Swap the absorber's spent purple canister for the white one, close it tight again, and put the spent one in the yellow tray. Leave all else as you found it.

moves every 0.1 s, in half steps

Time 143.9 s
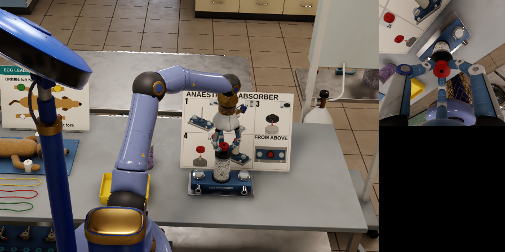C536 R537800634500600500517500401029t500477645i520511646m481511646e476713587

R500500500500606500500
R500500500501606499500
R500500500500604500500
R500500500500576500500
R501502499499546499500e486512514
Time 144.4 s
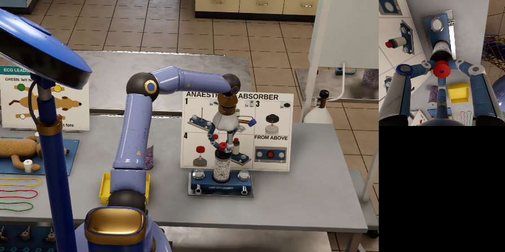C536 R537800634500600500431500428029t500478645i520511646m481511646e471717592

R501502499499522499500
R500500500500506500500
hold
hold
R501502499500498500500t500509496i489493495m511492495
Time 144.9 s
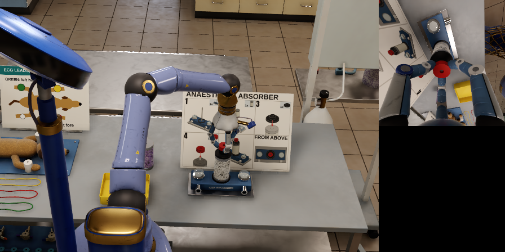C536 R537800634500600500424500435029t500477645i519511646m481511645e470718593

R501500499500494500500t500500501i499500500m501500500
R500498500500482500500t500499500i501500500m499500500
R501498501500464500500t500499500i502501500m499501500
R501498501500434500500t500499499m499501499
R500498500500406500500t500498500i502500500
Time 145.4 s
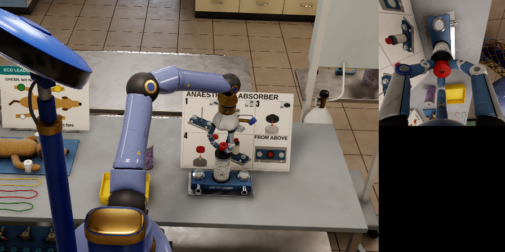C536 R537799634500600500447500415034t500475646i522513646m478511646e472716591

R499500499500396500500t500498500m500501500
R501500499500394500500t500500499m500501500
R500498500500394500500t500501499
R500500500500394500500t500501500
R500500500500394500500t500499501i501501500m498501500
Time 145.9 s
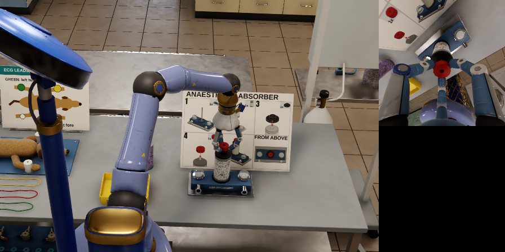C536 R537799634500600500545500411036t500475645i523513646m478513646e477712586

R500500500500392500500t500498501i502501500
R501498499500394500500t500498501m498501501
R500498500499394501500t500498501i501501500
R500500500499394501500m499501501
R500500500500392500500
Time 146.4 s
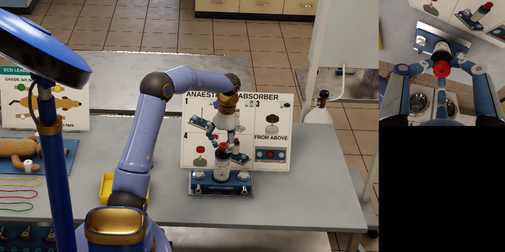C536 R537799634500600500600500493041t500472646i525514646m475514647e482710581

R500500500500392500500t500499500
R500500500500394500500
R500500500500394500500
R501500499499394501500
R500498500499392501500
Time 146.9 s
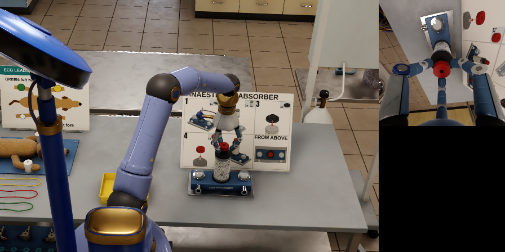C536 R537799634500600500557500582041t500471646i524514646m475514647e487708577

R500500500500392500500
R500500500500394500500
R500498500499394501500
R500500500499394501500
R499500499500394500500
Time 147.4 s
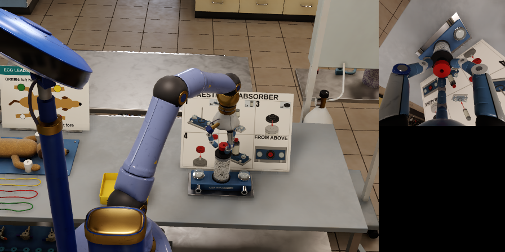C536 R537799634500600500459500591041t500471646i524514646m475514647e492708573

R499500499501392501500
R500500500501394501500
R501500501500394500500
R500498500500394500500
R500498500500394500500
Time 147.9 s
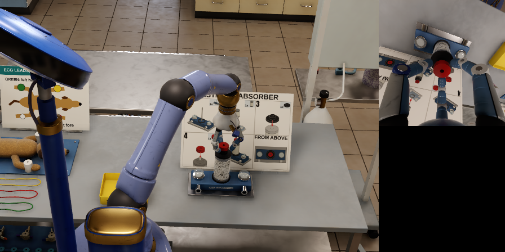C536 R537799634500600500401500511041t500471646i524514646m475514647e497708570

R500500500500394500500e510502493
R500500500500394500500
R497500500500398500500
R500500500500424500500
R500500500500452500500
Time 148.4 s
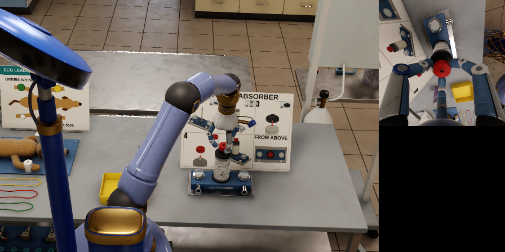C536 R537799634500600500432500427041t500471646i524514646m475514647e500709568

R500500500501478501500
hold
R500500500500500500500
hold
Rt500502500i498499500m503498500
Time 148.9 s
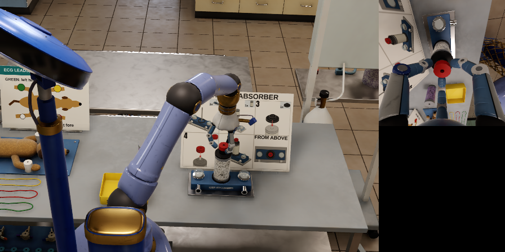C536 R537799634500600500440500420041t500471646i524514646m475514647e501709567

Rt500508500i493496500m508496500
Rt500507500i495497500m505497499
Rt500505498i494496498m507496497
Rt500508496i487493493m513493493
Rt500515492i479488488m520488488
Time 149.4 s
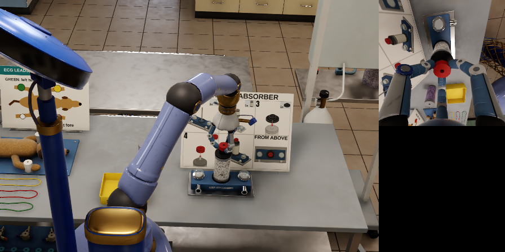C536 R537799634500600500440500420032t500476646i521512646m480512646e501709567

R500498500500502500500m520489489
R500498500500516500500
R500498500501534499500t500514494
R500498500501564499500
R500498500500594500500
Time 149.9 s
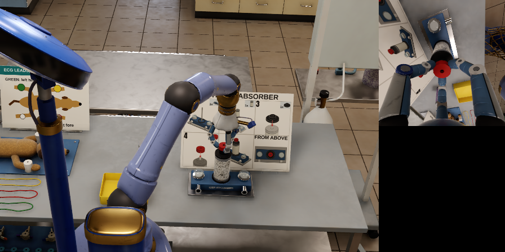C536 R537800634500600500420501440030t500477645i521511646m481512645e499708568

R500498500500606500500
R500498500500606500500
R500498500500608500500i479491489m517488490
R500498500500608500500
R499498499500608500500
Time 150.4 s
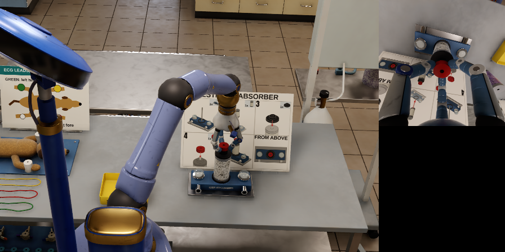C536 R537800634500600500408500538030t500477645i521511645m481511645e495708571

R500498500500608500500
R500498500500606500500
R499498499500606500500
R499498499500606500500
R500498500500606500500
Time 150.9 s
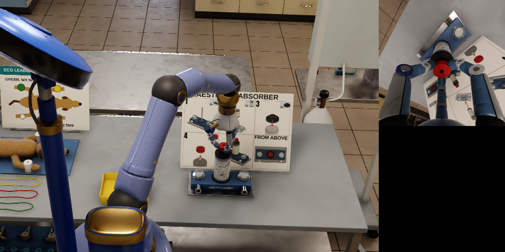C536 R537800634500600500486500599030t500477645i520511645m481511645e490708575

R500496500500608500500
R499496499500606500500
R499498499500606500500
R500498500500606500500
R500496500501608499500
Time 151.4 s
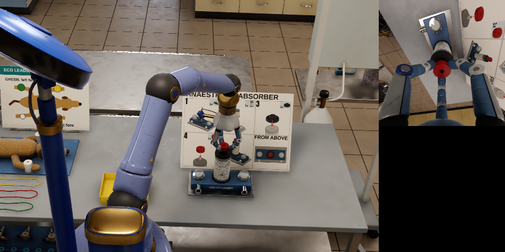C536 R537800634500600500578500562030t500477645i520511645m481511645e486709578

R500496500501608499500
R499496501500608500500
R499496501500606500500
R500496500501606499500
R500496500501606499500
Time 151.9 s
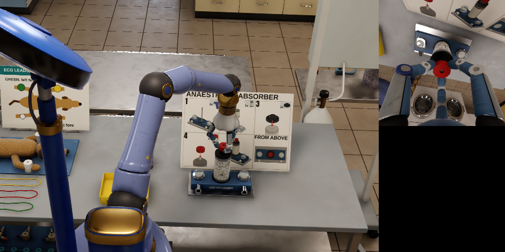C536 R537800634500600500593500464030t500477645i520511645m480511646e481710582

R500496500500606500500
R500496500500606500500
R500496500499606499500
R500496500499606499500
R500496500501608499500
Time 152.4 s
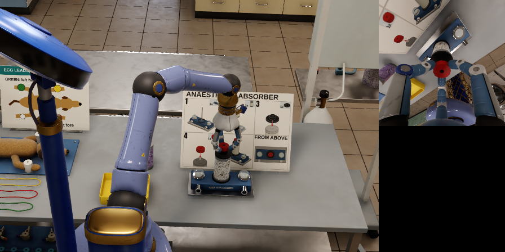C536 R537800634500600500517500401030t500477645i520511645m480511646e476713587

R500496500501608499500
R500496500500608500500
R500496500500600500500
R500496500499576499500e483518520
R500496500499546499500
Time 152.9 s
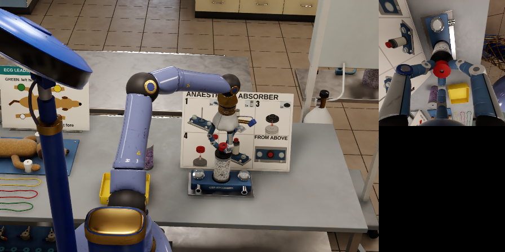C536 R537800634500600500431500428030t500477645i520511645m481511646e470718592

R501496499500522500500
hold
hold
R500496500500498500500t500511495i485492493m514492493
R500496500500494500500t500504499i495497498m505497498
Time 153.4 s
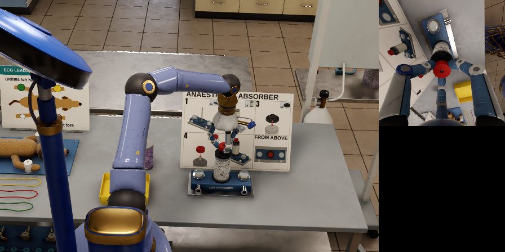C536 R537800634500600500424500435030t500477645i520511645m480511646e470718593

R500496500500482500500t500499500i501500500m499500500
R500496500500464500500t500499500i501500500m499501500
R501498499500434500500t500498500i501500500m499501500
R501500499500406500500t500498500i501500500m499501500
R499500499500394500500i501500499
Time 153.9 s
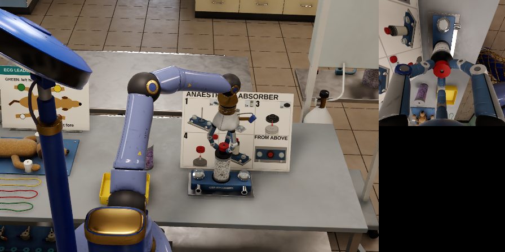C536 R537799634500600500465500406035t500475646i522513646m478512646e473716590

R499500499500392500500
R500498500500394500500
R500500500500394500500i501501501m499501500
R500500500500394500500t500499500i502501501m498502500
R500498500499394501500
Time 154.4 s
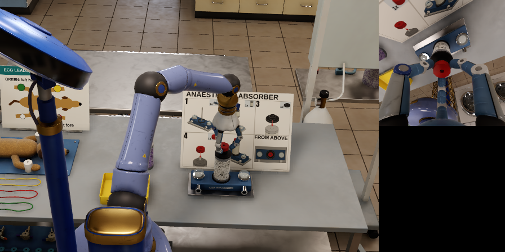C536 R537800634500600500563500422038t500473646i523514646m477513646e478712584

R500498500500394500500t500498500
R500500500500394500500i501501500
R500500500500394500500
R500500500499394501500
R501500499499394501500
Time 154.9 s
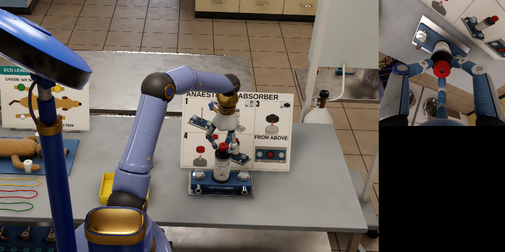C536 R537800634500600500599500514041t500471646i525514646m475514646e483710580

R500498500500394500500
R500498500500394500500
R500500500500394500500
R500500500499392501500
R500500500499394501500
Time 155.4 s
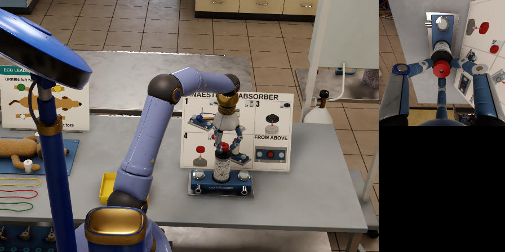C536 R537799634501600500539500592041t500471646i525515646m475514646e488708576

R500500500501394501500
R500500500501394501500
R499498499500394500500
R500500500500394500500
R500500500500394500500
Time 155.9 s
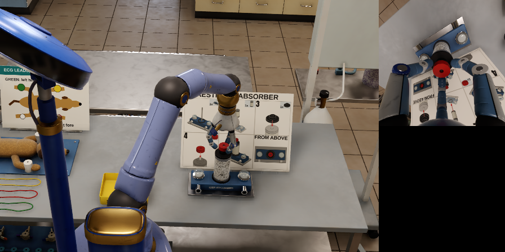C536 R537799634500600500441500581041t500471646i525515646m475514646e493708572

R500500500500392500500
R500498500500394500500
R500500500500394500500
R500500500500394500500
R500500500500394500500e510500493
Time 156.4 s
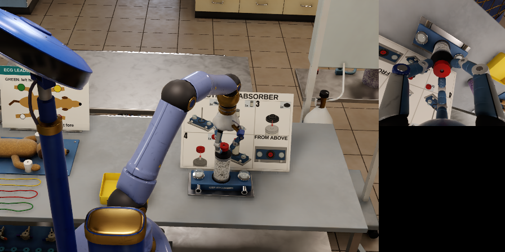C536 R537799634500600500400500491041t500471646i525515646m475514646e498708569

R500500500500392500500
R499500499500398500500
R501500499500424500500
R500500500500454500500
R499500501500478500500
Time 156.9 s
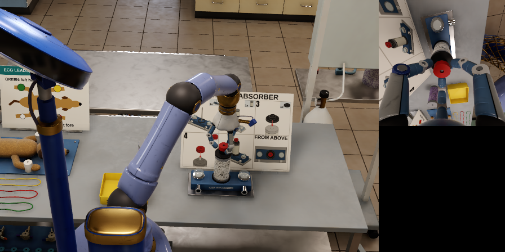C536 R537800634500600500437500422041t500471646i525515646m475514646e501709567

hold
hold
Rt500501500i499499500m502499500
R500498500t500507500i494496500m507496500
Rt500510500i491494500m509494500
Rt500505500i496498500m503498500
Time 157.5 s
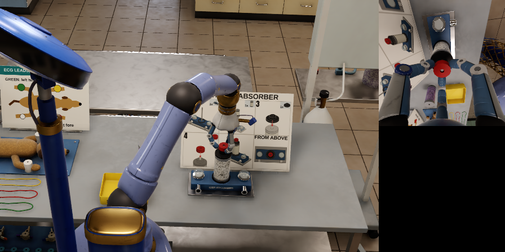C536 R537799634500600500440500420033t500476646i522512647m479512647e501709567

Rt500502498i494497497m506497497
Rt500509495i486492492m514492492
Rt500515493i479488488m521488488
Ri480489489
R500498500500502500500
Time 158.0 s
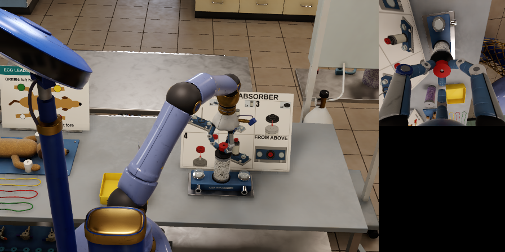C536 R537800634500600500440500420030t500477645i521511646m481511646e501709567

R500498500500516500500m519489490
R500500500500536500500
R500500500501566499500
R500500500500594500500
R500498500500604500500
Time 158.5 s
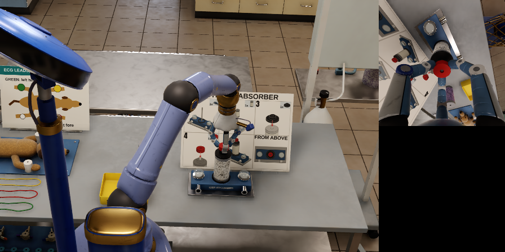C536 R537800634500600500409500458030t500477645i520511646m481511646e499708569

R500500500500608500500
R500500500500608500500
R500498500500608500500
R500498500500608500500
R500498500500608500500
